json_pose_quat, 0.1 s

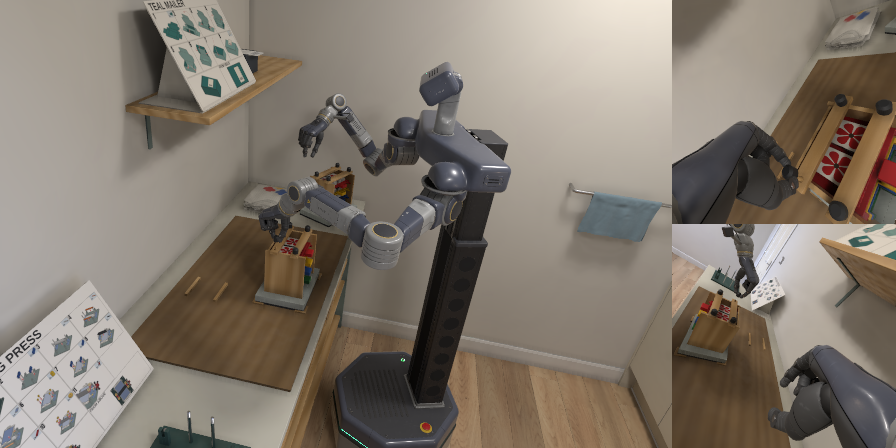R 401 -379 355, 18 18 -97, 69 68 26, 18, tips 15 24 124, 15 70 126, 7 44 74, -10 40 66, -21 39 59. L 534 79 253, 0 -1 -100, -65 76 -1, 5, tips 17 -33 124, 17 -61 125, 6 -45 63, -10 -43 56, -22 -42 50. Base. Camera 587 1375 1024, -16 -86 -48, -99 13 9
{"right": {"position": [0.401, -0.379, 0.355], "rotation": [0.050, 0.382, 0.915, 0.121], "gripper": 0.018, "thumb": [0.015, 0.024, 0.124], "index": [0.015, 0.070, 0.126], "middle": [0.007, 0.044, 0.074], "ring": [-0.010, 0.040, 0.066], "little": [-0.021, 0.039, 0.059]}, "left": {"position": [0.534, 0.079, 0.253], "rotation": [0.000, -0.348, 0.937, -0.003], "gripper": 0.005, "thumb": [0.017, -0.033, 0.124], "index": [0.017, -0.061, 0.125], "middle": [0.006, -0.045, 0.063], "ring": [-0.010, -0.043, 0.056], "little": [-0.022, -0.042, 0.050]}, "base": [0.000, 0.000, 0.000]}

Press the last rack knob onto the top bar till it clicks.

{"right": {"gripper": 0.017, "thumb": [0.015, 0.025, 0.124], "index": [0.015, 0.069, 0.126], "middle": [0.006, 0.044, 0.074], "little": [-0.022, 0.039, 0.059]}, "left": {"position": [0.533, 0.080, 0.252], "gripper": 0.000, "thumb": [0.019, -0.051, 0.118], "index": [0.019, -0.044, 0.119], "ring": [-0.011, -0.042, 0.056]}}
